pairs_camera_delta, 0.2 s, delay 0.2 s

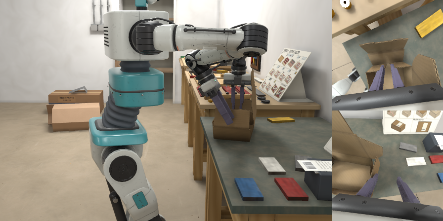R 239 30 1306, 51 86 7, -24 22 -94, 67. L 329 -5 1605, 1 97 24, 96 5 -26, 22. Base. Camera 1225, 0 -97 -23

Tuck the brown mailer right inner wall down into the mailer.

R: position x=+1 y=+1 z=+0 rotation rx=+0.0 ry=+0.0 rz=+0.1 grip=+1 | L: position x=-3 y=+14 z=+2 rotation rx=+0.1 ry=-0.1 rz=+0.9 grip=-5 | base forward=+0 left=+0 turn_left=+0.0
